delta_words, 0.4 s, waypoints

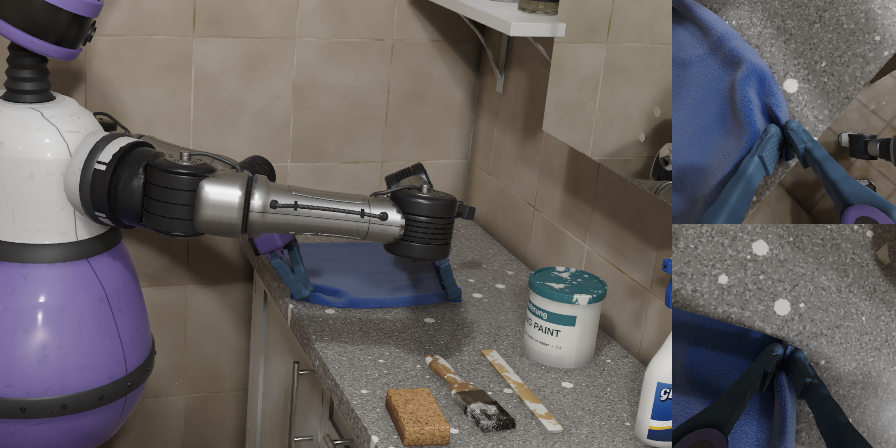R 252 746 1805, 43 90 10, 22 1 -97, 5. L -5 744 1756, 48 86 -16, -30 0 -95, 3. Camera 1674, 2 33 94, 100 -7 0

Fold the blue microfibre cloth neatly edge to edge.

R right 1 up 7 away 1 tipaway 0 open 2 L left 7 up 15 near 9 ccw 16 tipright 1 close 3
